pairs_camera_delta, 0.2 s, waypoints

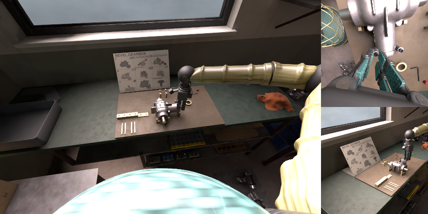R 130 -6 816, 0 66 75, 28 -72 63, 16. Base. Head -2 49. Camera 734, 0 -66 -75

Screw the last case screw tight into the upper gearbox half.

position x=+8 y=+5 z=-4 rotation rx=-0.2 ry=-0.5 rz=-0.5 grip=-3 | base forward=+0 left=+0 turn_left=+0.0 | head pan=+0.7 tilt=+0.0
